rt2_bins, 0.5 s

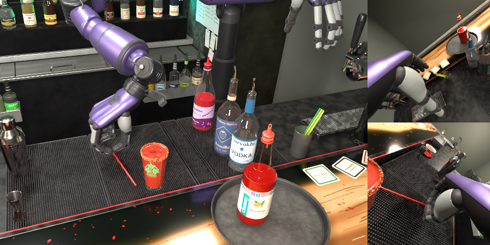R 644 -791 45, -1 -1 -100, 1 -100 1, 0, tips 28 69 196, 32 91 198, 12 79 110, -18 75 98, -39 73 89. L 662 -40 427, 0 0 -100, -100 0 0, 168, tips 26 18 216, 37 -182 218, 7 -183 219, -22 -184 213, -49 -181 180. Camera 1722 -982 865, -77 34 -54, 37 93 5

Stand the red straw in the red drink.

0 175 97 183 97 153 162 255 128 128 128 128 128 128 128 128 128 128 128 128 128 128 128 128 128 128 128 128 128 0 128 128 128 128 128 128 128 128 128 128 128 128 128 128 128
